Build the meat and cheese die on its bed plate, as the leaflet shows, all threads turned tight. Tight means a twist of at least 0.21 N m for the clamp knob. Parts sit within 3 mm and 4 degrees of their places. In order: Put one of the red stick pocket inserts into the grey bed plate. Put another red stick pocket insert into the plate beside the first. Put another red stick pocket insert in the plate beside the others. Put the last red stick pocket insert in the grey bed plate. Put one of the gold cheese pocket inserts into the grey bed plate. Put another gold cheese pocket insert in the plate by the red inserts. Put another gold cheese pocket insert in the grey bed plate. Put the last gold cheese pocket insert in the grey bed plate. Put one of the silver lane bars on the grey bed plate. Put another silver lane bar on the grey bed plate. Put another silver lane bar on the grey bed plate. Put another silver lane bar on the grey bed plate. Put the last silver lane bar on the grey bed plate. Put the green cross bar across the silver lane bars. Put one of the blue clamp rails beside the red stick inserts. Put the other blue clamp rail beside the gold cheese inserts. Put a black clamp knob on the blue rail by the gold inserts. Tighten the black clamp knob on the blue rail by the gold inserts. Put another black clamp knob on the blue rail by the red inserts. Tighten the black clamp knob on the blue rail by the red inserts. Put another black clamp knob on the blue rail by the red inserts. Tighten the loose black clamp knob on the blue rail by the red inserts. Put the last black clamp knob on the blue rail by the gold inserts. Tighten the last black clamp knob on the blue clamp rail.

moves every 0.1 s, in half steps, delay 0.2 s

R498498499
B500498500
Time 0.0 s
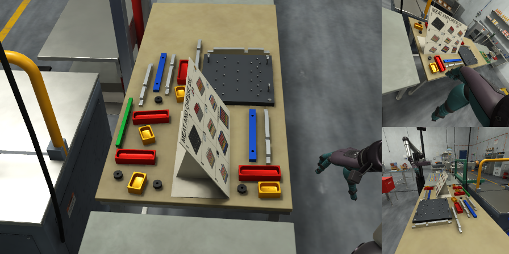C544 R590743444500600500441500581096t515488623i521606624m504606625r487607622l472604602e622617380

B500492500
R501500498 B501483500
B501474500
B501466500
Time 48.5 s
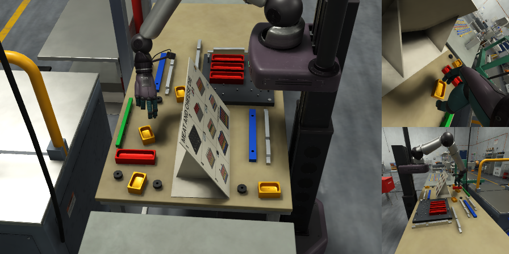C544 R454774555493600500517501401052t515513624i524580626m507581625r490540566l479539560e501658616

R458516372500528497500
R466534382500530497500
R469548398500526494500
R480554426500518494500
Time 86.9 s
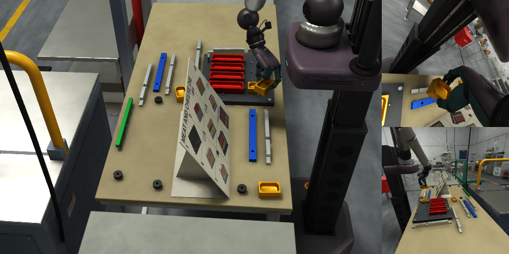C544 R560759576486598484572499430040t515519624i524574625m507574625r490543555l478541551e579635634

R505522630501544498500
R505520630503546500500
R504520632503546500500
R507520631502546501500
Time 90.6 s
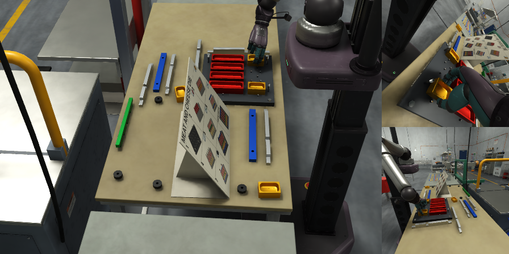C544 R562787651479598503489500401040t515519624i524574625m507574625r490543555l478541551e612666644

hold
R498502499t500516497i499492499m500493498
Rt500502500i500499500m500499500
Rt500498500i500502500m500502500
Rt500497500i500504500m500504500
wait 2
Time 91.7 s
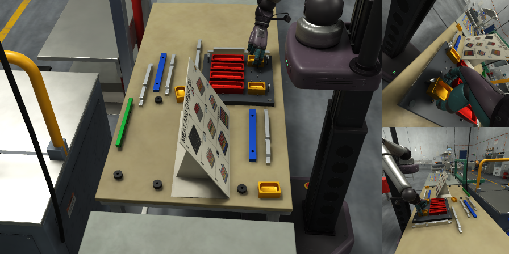C544 R561788651479598502490500401048t515515624i524578625m507578625r490543556l478541551e612666644

R437442463500528494500r500501505l501500502
R415462452497538492500i500501500l501500502
R404482445497542492500
R401494442495546490500r500500502l500500502
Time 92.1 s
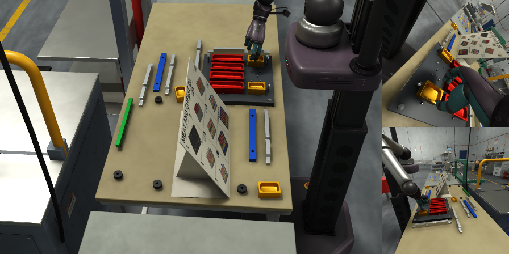C544 R557779648481598505482501402052t515513624i524580625m507581625r490541561l478539556e611658643

R399498443497546492500l500500502
R399498443495546490500
R399500443494546492500r500499501
R400498441494546492500
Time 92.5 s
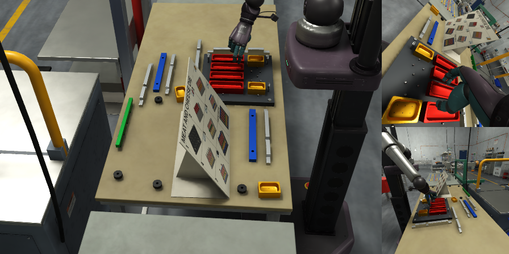C544 R540777639488599506457501410053t515513624i524580625m507581625r490541565l479539558e603654643

R400500441495546493500
R400498441494546495500
R399498443494546495500
R401498442491546495500
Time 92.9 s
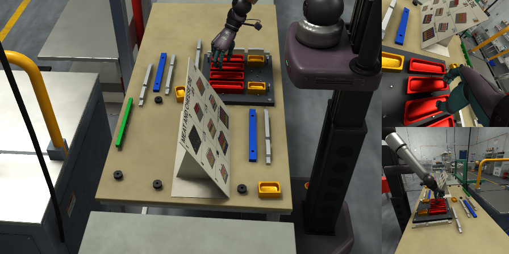C544 R523777630495600505434501424053t515513624i524580625m507581625r490540566l479539559e592654643

R401498442491546495500
R401500442491546495500
R400500444493546496500
R400500444491546498500
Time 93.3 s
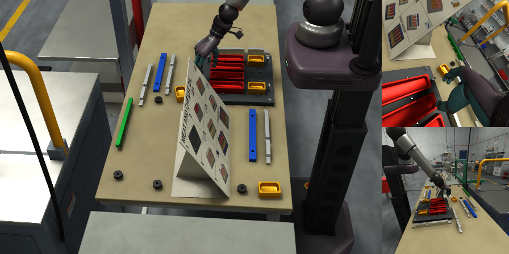C544 R506777620500600501416501445053t515513624i524580625m507581625r490540566l479539559e579654642

R407508448491544498500
R418526451493540499500
R437542463494532500500
R463550475497520500500
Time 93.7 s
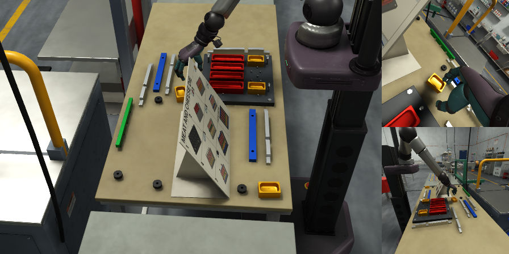C544 R489778611502600495405501469053t515513624i524580625m507581625r490540566l479539559e564656638

R484542488
R495526496
hold
hold
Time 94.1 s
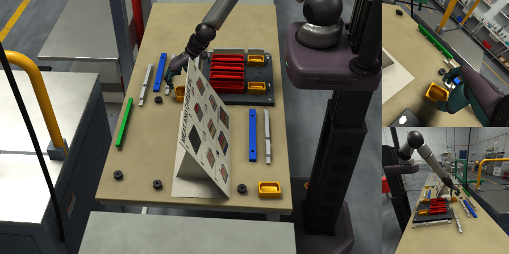C544 R480785606502600492401501484053t515513624i524580625m507581625r490540566l479539559e557664637

hold
R504512501499500502500
R507526501
R507536501
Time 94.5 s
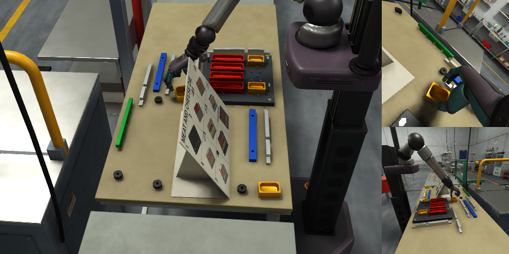C544 R480787606502600493401501484053t515513624i524580625m507581625r490540566l479539559e556666637

R506534500
R503522497
hold
hold
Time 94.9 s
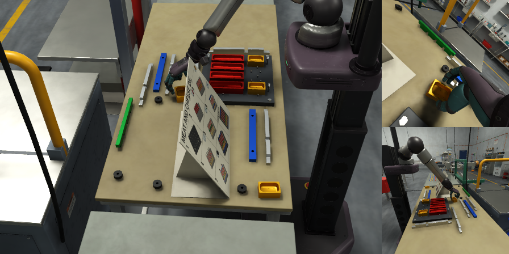C544 R481792606501600492401500484053t515513624i524580625m507581625r490540566l479539559e558672638

Rt500505500i500495500m500495500
hold
Rt500505500i500495500m500495500
Rt500504500i500495500m500495500
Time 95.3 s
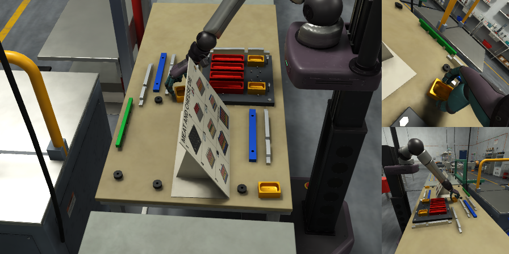C544 R481793606501600492401500484051t515514624i524580625m507580625r490540566l479539559e558673638

Rt500499500i500499500m500495500
Rt500506499i499497499m500497499
Rt501518497i499493499m499494498r500500498l500500498
Rt502529493i499488497m499490496r500500497
R503494500t503529492i499487497m499488496l501500497
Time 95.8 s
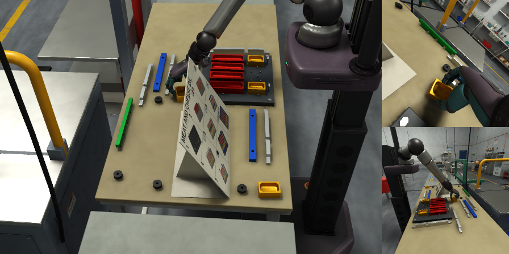C544 R481793606501600492401500484043t515516625i524575625m507574626r490540566l479539559e558673638

R503474500t503529492i499484497m500485496r500500497
R503448500r500500497l501501498
R503412500502498501500l500501498
R510390504500494500500t502529492r500500497l500500498
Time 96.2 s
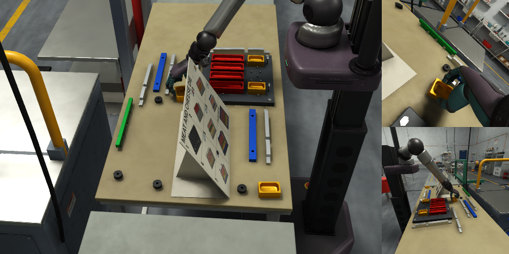C544 R481792606501600492401500484040t515519624i524574625m506575625r490540563l479539556e558672638

R538398512500482500500l500500498
R568424523500470500500r500501497l500501498
R591458532500458500500e567452511
R603480537500452500500e567472514
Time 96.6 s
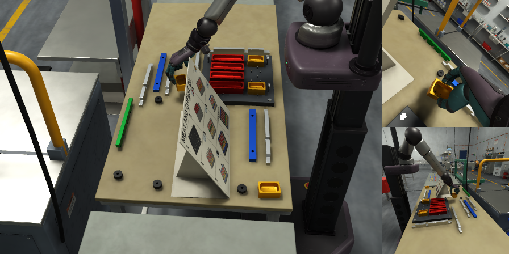C544 R482777606501600492402500480040t515519624i524574626m507574625r491540559l479540554e560656637

R604494539500450500500t503529492r499501498l500501498e560482513
R604498539500450500500
R604500539500452500500
R606500537498452499500
